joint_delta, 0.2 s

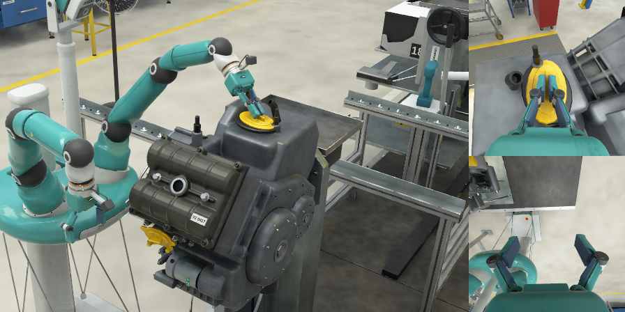R joints 9 25 63 -20 89 -9, 515 -377 1166, 0 0 -100, 0 -100 0, 96. L joints -17 34 39 -12 58 171, 698 137 1379, 78 -26 -58, -32 -95 0, 5. Torso joints 593. Camera 1576 -1288 2133, -49 73 -47, 82 57 4

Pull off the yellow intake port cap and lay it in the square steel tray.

L497503491502507496495
